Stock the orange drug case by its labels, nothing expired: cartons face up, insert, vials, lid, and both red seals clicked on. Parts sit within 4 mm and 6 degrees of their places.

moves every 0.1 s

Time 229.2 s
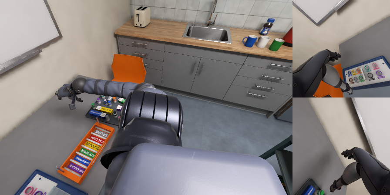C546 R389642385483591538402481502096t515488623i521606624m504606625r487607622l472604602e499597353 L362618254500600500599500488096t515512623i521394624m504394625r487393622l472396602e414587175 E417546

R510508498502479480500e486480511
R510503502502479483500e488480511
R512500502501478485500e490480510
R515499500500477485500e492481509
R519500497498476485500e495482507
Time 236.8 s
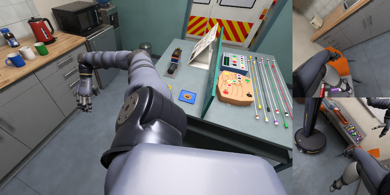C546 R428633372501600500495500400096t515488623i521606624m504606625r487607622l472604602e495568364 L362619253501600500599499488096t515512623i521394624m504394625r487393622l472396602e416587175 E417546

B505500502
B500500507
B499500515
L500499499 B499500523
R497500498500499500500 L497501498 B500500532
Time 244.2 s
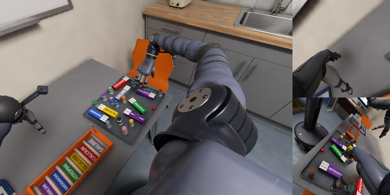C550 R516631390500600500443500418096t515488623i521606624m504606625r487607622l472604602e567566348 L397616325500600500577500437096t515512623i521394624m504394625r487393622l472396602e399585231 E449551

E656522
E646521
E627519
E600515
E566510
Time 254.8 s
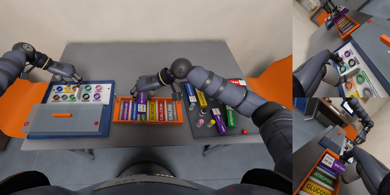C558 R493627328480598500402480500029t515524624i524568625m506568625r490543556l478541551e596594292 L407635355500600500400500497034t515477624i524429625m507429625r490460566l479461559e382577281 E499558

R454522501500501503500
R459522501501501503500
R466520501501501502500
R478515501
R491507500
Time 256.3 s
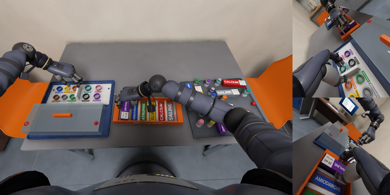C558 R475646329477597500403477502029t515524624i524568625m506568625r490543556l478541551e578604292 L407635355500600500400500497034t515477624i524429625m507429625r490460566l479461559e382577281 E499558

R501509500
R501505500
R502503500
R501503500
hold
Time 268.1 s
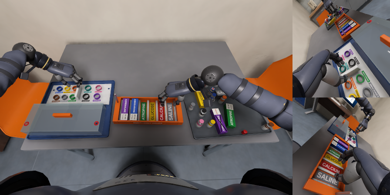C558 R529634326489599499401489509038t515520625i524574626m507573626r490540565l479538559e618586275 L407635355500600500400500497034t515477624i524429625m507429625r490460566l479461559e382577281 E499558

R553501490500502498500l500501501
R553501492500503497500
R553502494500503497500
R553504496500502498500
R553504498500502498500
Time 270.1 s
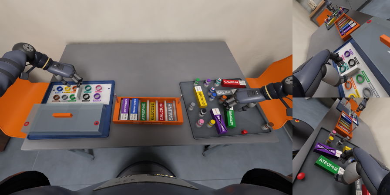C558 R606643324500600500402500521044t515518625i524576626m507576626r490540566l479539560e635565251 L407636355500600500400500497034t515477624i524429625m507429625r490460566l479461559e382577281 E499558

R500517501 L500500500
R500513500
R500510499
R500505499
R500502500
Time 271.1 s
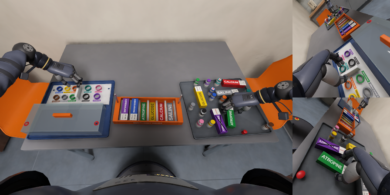C558 R606650324500600500402500521035t515522625i524572626m507572626r490540566l479539560e634569252 L407636355500600500400500497034t515477624i524429625m507429625r490460566l479461559e382577281 E499558

Rt500505499i500493499m500493499
Rt500505500i500493500m500493500
Rt501500500i499499500m500498499
Rt501505499i499499500m499498499
Rt501511498i499497499m499497498r500500497l500500498
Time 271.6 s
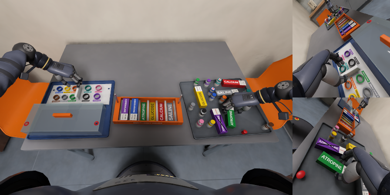C558 R606650324500600500402500521031t515523625i524569626m506569626r490540566l479539560e634569252 L407636355500600500400500497034t515477624i524429625m507429625r490460566l479461559e382577281 E499558

R500498500t501513497i499495498m499495498l501500497
R500490500r500500497
R498480500t500513497i500493498m500493498r500500497l501501497
R488469500t500512497r500500497
R475463502500499501500r500500497l500500498
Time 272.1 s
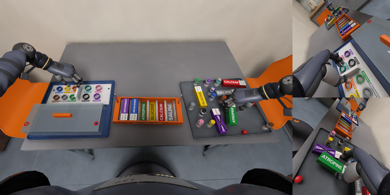C558 R602640324500600500402500520029t515524624i524569625m506568626r490540561l479540555e635565250 L407636355500600500400500497034t515477624i524429625m507429625r490460566l479461559e382577281 E499558

R465462503500498502500i499493499r500500497l500500498
R460466503500498502500
R457471503500498502500r500501497l500501498
R454475503500497503500e497503512
R452478503500497503500
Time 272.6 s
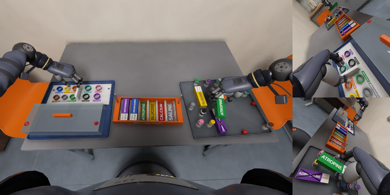C558 R579624326496600500401496516029t515524624i524568626m506568626r490541557l479541552e635563253 L407636355500600500400500497034t515477624i524429625m507429625r490460566l479461559e382577281 E499558

R450482504500498503500m500494498r499501499l500501499
R449486504500498503500
R448489504500497503500
R448493503500497503500r500502499
R448497503500497503500
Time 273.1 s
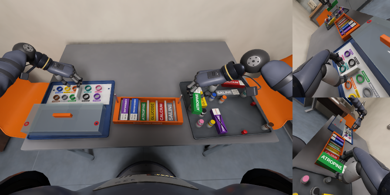C558 R554618328492600499401492512029t515524624i524568626m507568625r490542556l478541551e629572265 L407636355500600500400500497034t515477624i524429625m507429625r490460566l479461559e382577281 E499558

R447500504500497503500
R447503504500498503500e476519530
R448508504500498503500e475518528
R449512503500497503500
R450516503500497503500
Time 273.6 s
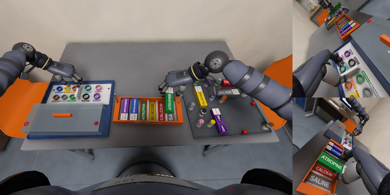C558 R522622330486599498401486506029t514524624i524568626m507568625r490543556l478541551e615583281 L407635355500600500400500497034t515477624i524429625m507429625r490460566l479461559e382577281 E499558

R452520504501498503500
R455525503501498503500
R458527503500498503500
R465526502500498502500
R474523501
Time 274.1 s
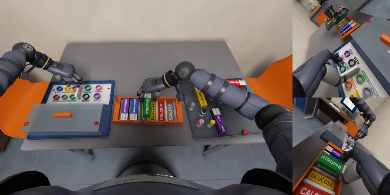C558 R500635332482598497402482502029t514524624i524568626m507568625r490543556l478541551e598594289 L407635355500600500400500497034t515477624i524429625m507429625r490460566l479461559e382577281 E499558

R487514501
R496504500
hold
R501499499500500501500
R501500500
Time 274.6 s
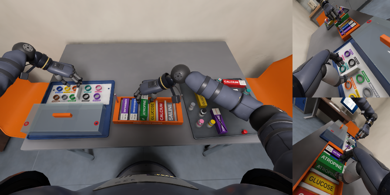C558 R498637332482598498402482502029t514524624i524568626m507568625r490543556l478541551e595596290 L407635355500600500400500497034t515477624i524429625m507429625r490460566l479461559e382577281 E499558

hold
R500501500
R499505500500499500500
R499510500500499501500
R499515500
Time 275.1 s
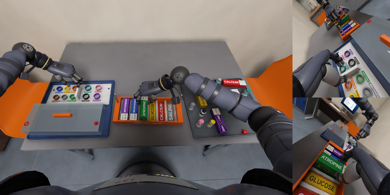C558 R498640332481598497402481501029t514524624i524568626m507568625r490543556l478541551e594597289 L407635355500600500400500497034t515477624i524429625m507429625r490460566l479461559e382577281 E499558

R500517500
R500517500
R500514500
R500509500
R501506500
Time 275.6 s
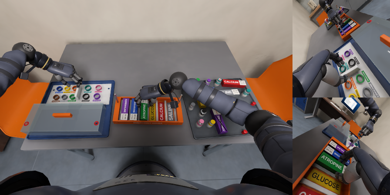C558 R498648332481598498402481501029t514524624i524568626m507568625r490543556l478541551e593600288 L407635355500600500400500497034t515477624i524429625m507429625r490460566l479461559e382577281 E499558

R502503500
R501502500
R501501500
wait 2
Rt500506499i500497499m500497499
Rt500499500i500499500m500499500
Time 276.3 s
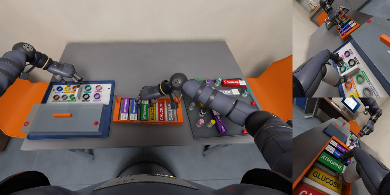C558 R498649332481598498402481501029t514524624i524568626m507568626r490543556l478541551e593600287 L407635355500600500400500497034t515477624i524429625m507429625r490460566l479461559e382577281 E499558

Rt500498500i500502500m500501500
Rt500498500i500503500m500503500
Rt500497500i500504500m500504500
hold
Rt500499500
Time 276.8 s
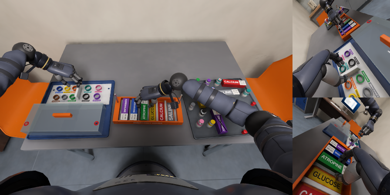C558 R498649332481598498402481501038t514520624i524573626m507572626r490543556l478541551e593600287 L407635355500600500400500497034t515477624i524429625m507429625r490460566l479461559e382577281 E499558

hold
R500495500
R500486500e503492505
R507479505500499499500i500501500m500501500
R521477513500499498500r500499502l500499504
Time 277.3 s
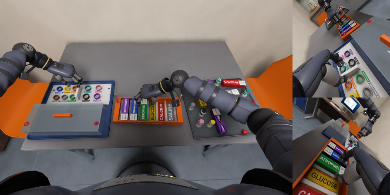C558 R499644333481598498402481501038t514520624i524573626m507573626r490543556l478541551e594598289 L407636355500600500400500497034t515477624i524429625m507429625r490460566l479461559e382577281 E499558

R533480519500499498500r500498506l500499503
R540486523500499497500r500498504l501498506
R543492523500498496500t501500500i500499500r500498506l501499504
R544495522501498496500r500499505l501499504
R545498519501499497500l500500502
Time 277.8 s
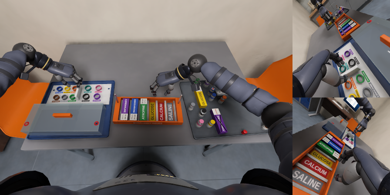C558 R520637344487599498401487498039t515520624i524573626m507574626r490540564l479539558e602590289 L407636355500600500400500497034t515477624i524429625m507429625r490460566l479461559e382577281 E499558

R546500516500499497500r500500502
R547501513500498496500r500500501l500500501
R548502510501498496500e515488495
R549502506501499496500
R549503502501499496500
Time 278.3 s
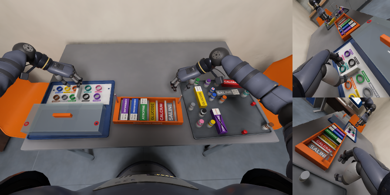C558 R547637350493600499400493495039t515520624i524573626m507574626r490540566l479539560e610585286 L407636355500600500400500497034t515477624i524429625m507429625r490460566l479461559e382577281 E499558

R549503499501498496500
R548503497500498496500
R544502496500499497500
R537501496500499497500
R525500497
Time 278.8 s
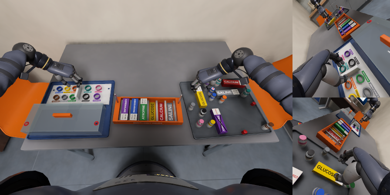C558 R569639349498600500400498493039t515520624i524573626m507574626r490540566l479539560e617581280 L407636355500600500400500497034t515477624i524429625m507429625r490460566l479461559e382577281 E499558

R511500499
hold
hold
hold
R500512499t500496500i500504500m500504500
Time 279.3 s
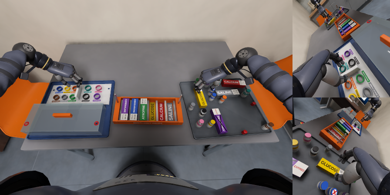C558 R574639349500600500400500493039t515520624i524573626m507574626r490540566l479539560e618581280 L407636355500600500400500497034t515477624i524429625m507429625r490460566l479461559e382577281 E499558

R500523498e497505500
R500523499t500497500
R500516500
R499513499
R500510499
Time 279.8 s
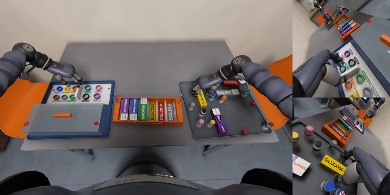C558 R574648348500600500400500493046t515517624i524577626m507578626r490540566l479539560e616584280 L407636355500600500400500497034t515477624i524429625m507429625r490460566l479461559e382577281 E499558

R500506500
hold
hold
hold
Rt500506500i500494500m500494499
hold
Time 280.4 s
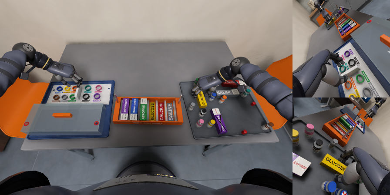C558 R574650348500600500400500493040t515519624i524574626m507575625r490540566l479539560e615584280 L407636355500600500400500497034t515477624i524429625m507429625r490460566l479461559e382577281 E499558

Ri500494500m500494500
Rt500504500i500494500m500495500
Rt500504500i500494500m500495500
Rt500501500i499498500m500495500
Ri499497499m500499499
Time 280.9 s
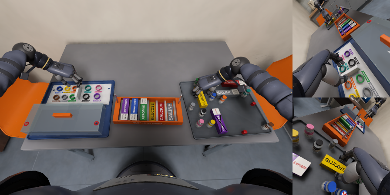C558 R574650348500600500400500493032t515522625i524568626m507568626r490540566l479539560e615584280 L407636355500600500400500497034t515477624i524429625m507429625r490460566l479461559e382577281 E499558

Rt501507499i499496499m499498499r500500499l500500499
Rt501512497i499494498m499497498r500500497l501500497
Rt501513497m500496499
R500494500t501513497i499493498m500495498r500500497l501501497
R500485500t501512498m500495499r500500497l501500497
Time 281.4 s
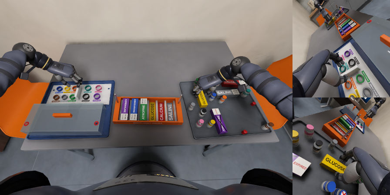C558 R574649348500600500400500493029t515524624i523568625m506568625r490540563l479539557e615584280 L407636355500600500400500497034t515477624i524429625m507429625r490460566l479461559e382577281 E499558

R496473499l500500498
R489462496500500501500r500500497l500500498
R480456493500501502500
R473456491500501502500r500501497l500501498
R467462489500501503500
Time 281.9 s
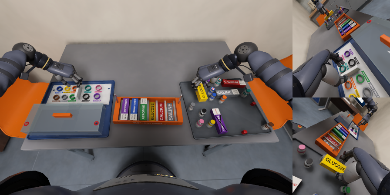C558 R564628346498600500400498494029t515524624i523568625m506568625r490540558l479540553e619578279 L407635355500600500400500497034t515477624i524429625m507429625r490460566l479461559e382577281 E499558

R462468487500502503500e503493501
R457476486499502504500t500511497r499501499l500501498e499496504
R453484485499502504500
R451493484500502505500
R451500483500502505500i500493499r500501499
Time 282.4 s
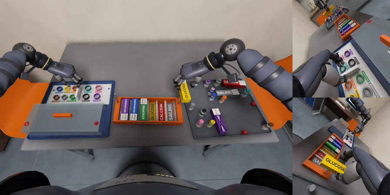C558 R542619338491600500400491497029t514524624i523568625m506568625r490542557l478541551e618578281 L407636355500600500400500497034t515477624i524429625m507429625r490460566l479461559e382577281 E499558

R451509484500502504500
R453517485500502504500
R457524486500502504500
R461530487500502504500
R467532489500501503500e485519501
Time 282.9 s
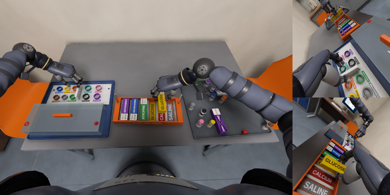C558 R516631330484599500401484501029t514523624i524567626m506568625r490542556l478541551e609589283 L407636355500600500400500497034t515477624i524429625m507429625r490460566l479461559e382577281 E499558

R474529491500501503500e487515501
R483520494e491511499
R493509497t502512498r500501499
hold
hold
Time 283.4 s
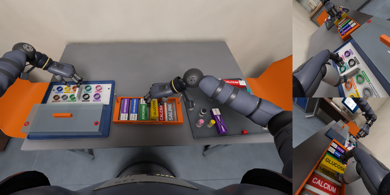C558 R509638328482598500402482502029t514523624i524567626m506568625r490543556l478541551e605593284 L407636355500600500400500497034t515477624i524429625m507429625r490460566l479461559e382577281 E499558

hold
hold
R499505500500502500500
R498510499499503500500
R499515499499503500500
R499517500500501500500
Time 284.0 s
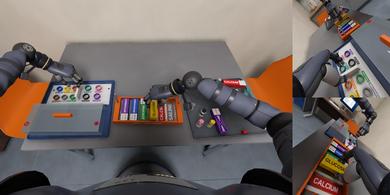C558 R509642328482598500402482505029t515524624i524567626m506568625r490543556l478541551e605595282 L407636355500600500400500497034t515477624i524429625m507429625r490460566l479461559e382577281 E499558

R500517500
R500514500
R501510500
R502506500
R502503500
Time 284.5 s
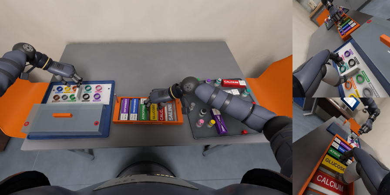C558 R509648328482598500402482505029t515524624i524567626m506568625r490543556l478541551e603597281 L407636355500600500400500497034t515477624i524429625m507429625r490460566l479461559e382577281 E499558

R501502500
hold
hold
hold
Rt501506499i499496499m500497499
Rt500501500i500499500m500499500
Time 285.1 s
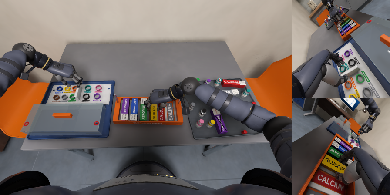C558 R509649328482598500402482505030t515523624i524568626m506568625r490543556l478541551e603598281 L407636355500600500400500497034t515477624i524429625m507429625r490460566l479461559e382577281 E499558

Rt500499500i500502500m500502500
Rt500497500i500503500m500503500
Rt500496500i500504500m500504500
hold
Rt500499500
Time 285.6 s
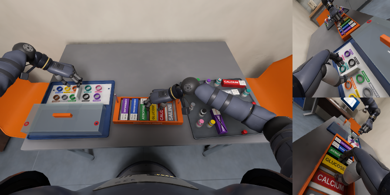C558 R509649328482598500402482505038t515519624i524572626m507573626r490543556l478541551e603598281 L407636355500600500400500497034t515477624i524429625m507429625r490460566l479461559e382577281 E499558

Rt500501500
R500495500
R500486500
R506474501500502499500i500502500r500499501l500500501
R515463503499506499500r500498504l500499503
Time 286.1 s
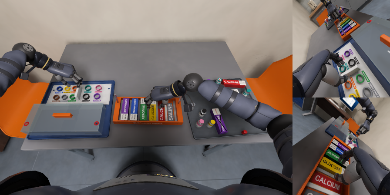C558 R511641328483599500402483507038t515520624i524573626m507573626r490542556l478541551e605595281 L407636355500600500400500497034t515477624i524429625m507429625r490460566l479461559e382577281 E499558

R525458506499510499500r500497505l501497504
R534461509499514499500i499500500r500499506l501498505
R541469510498517499500i499499499
R544479511498518498500r500500502
R546488511498518498500r500500502l500500502
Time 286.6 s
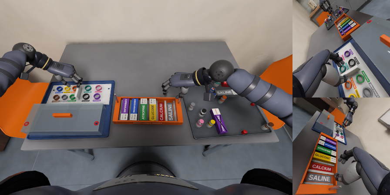C558 R532624333486599503408486536038t515520624i523573625m507573626r490540563l479539557e619583275 L407636355500600500400500497034t515477624i524429625m507429625r490460566l479461559e382577281 E499558

R546495512498519498500r500500502
R546500512498519498500r500500502l500500502
R546504512498519498500r500500502e517481480
R546507512498519498500
R546509512499519498500
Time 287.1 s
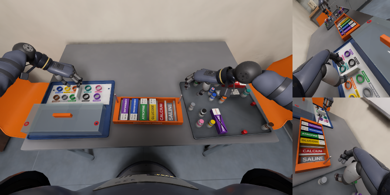C558 R557626340490599503426491566038t515520624i523573625m507573626r490540566l478539559e629574263 L407636355500600500400500497034t515477624i524429625m507429625r490460566l479461559e382577281 E499558

R546510512499519498500l501500501
R546511512498518498500
R546512512498519498500
R546513512499519498500
R546513512499519497500
